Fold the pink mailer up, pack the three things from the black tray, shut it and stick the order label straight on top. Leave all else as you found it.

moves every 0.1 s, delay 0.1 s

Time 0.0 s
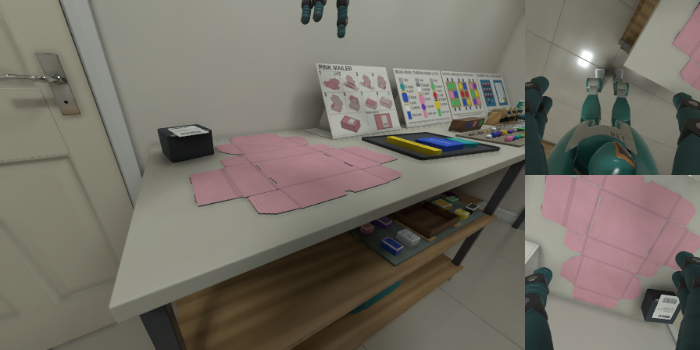C525 R534467366499600500435500424126t500425646i512574647m488574647e591439327 L452472272500600500564500577126t500575645i512426647m488426647e408427214 E450525

hold
B499499498
B496495494
B492490489
B488484483
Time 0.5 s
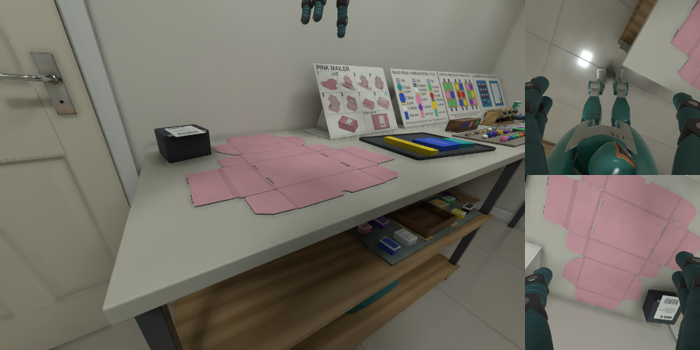C525 R534467366499600501435500424126t500425646i512574647m488574647e589438328 L452472272500600500564500577126t500575645i512426647m488426647e407427213 E450525

B484480478
B481476473
B478472469
B475469465
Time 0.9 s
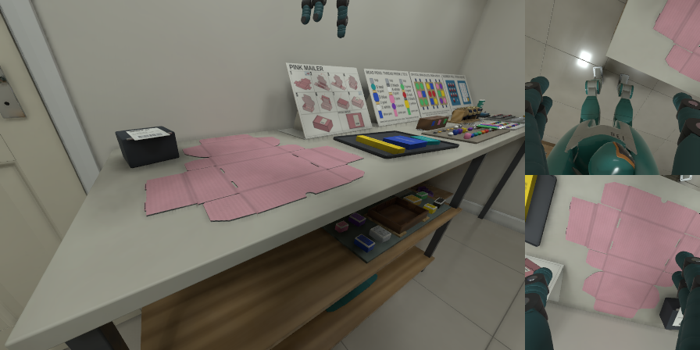C525 R534467366499600501435500424126t500425646i512574647m488574647e591439327 L452472272500600500564500577126t500575645i512426647m488426647e408427214 E450525

B473467462
B472466460
B471465460
B471464460
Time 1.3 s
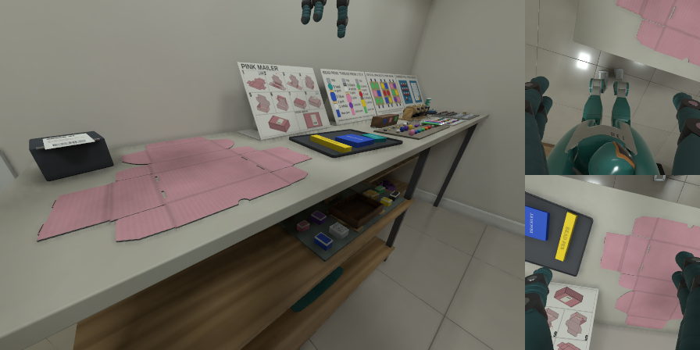C525 R534467366499600500435500424126t500425646i512574647m488574647e591439327 L452472272500600500564500577126t500575645i512426647m488426647e408427214 E450525

B471465460
B473467461
B474468463
B476471467
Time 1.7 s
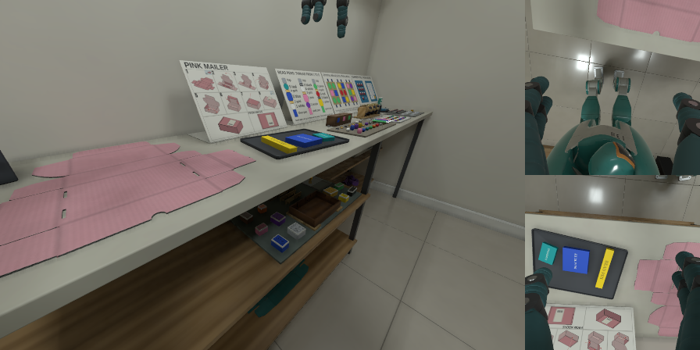C525 R534467366499600500435500424126t500425646i512574647m488574647e591439327 L452472272500600500564501577126t500575645i512426647m488426647e408427214 E450525

B479474471
B482477474
B486482479
B489487484
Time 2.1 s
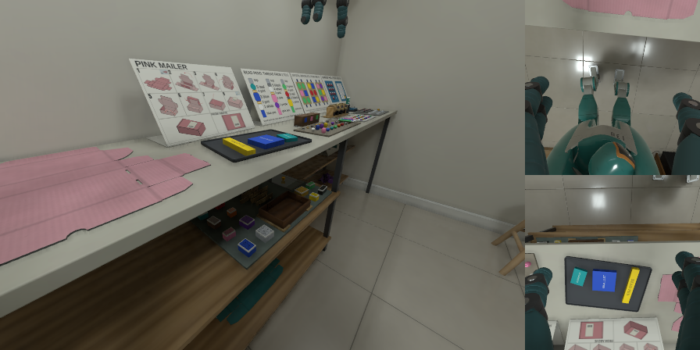C525 R534467366499600500435499424126t500425646i512574647m488574647e589439327 L452472272500600499564501577126t500575645i512426647m488426647e407427213 E450525

B493491490
hold
hold
hold
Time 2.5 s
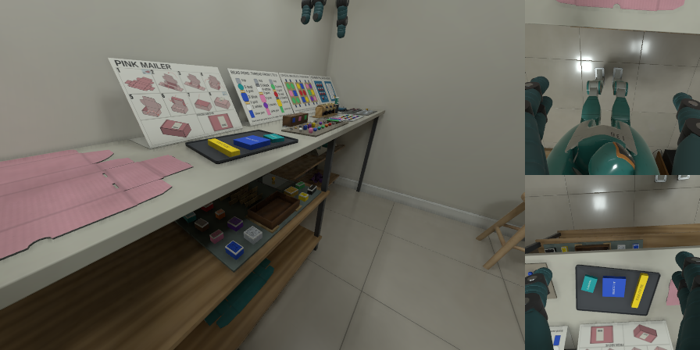C525 R534467366499600500435500424126t500425646i512574647m488574647e591439327 L452472272500600500564500577126t500575645i512426647m488426647e408427214 E450525

hold
hold
hold
hold
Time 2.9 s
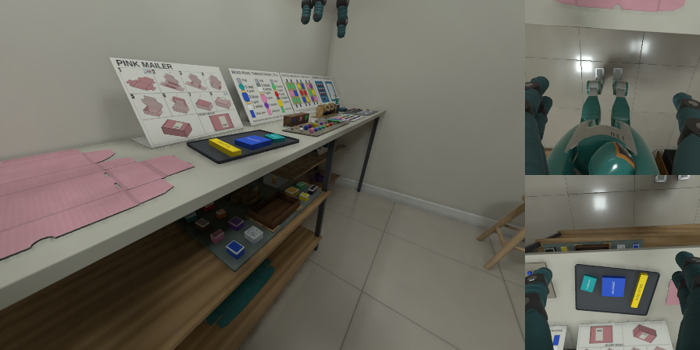C525 R534467366499600500435500424126t500425646i512574647m488574647e590439327 L452472272500600500564500577126t500575645i512426647m488426647e408427214 E450525

hold
E501500
E515500
E543500
E577499
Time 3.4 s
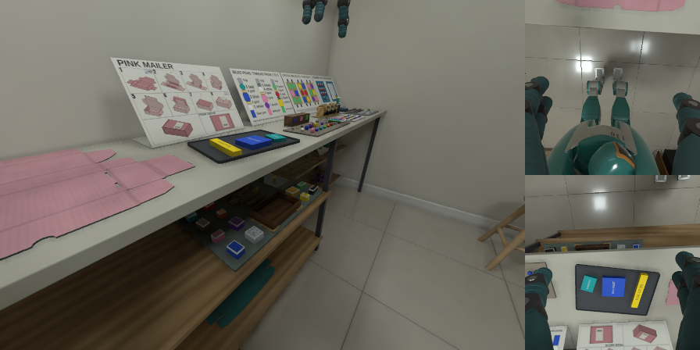C525 R542467364499600501431500428126t500425646i512574647m488574647e597439322 L455472275500600500568500573126t500575645i512426647m488426647e407427219 E454525

E607499
E626499
E629499
E617499
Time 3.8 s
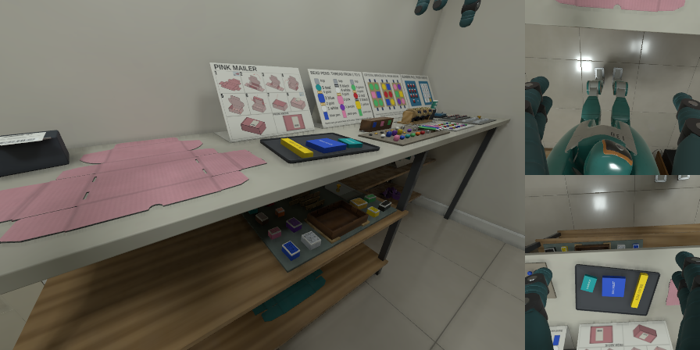C525 R595467335499600501407500462126t500425646i512574647m488574647e627439274 L479473289500600500592500538126t500575645i512426647m488426647e413427258 E478525

E589499
E553499
hold
hold
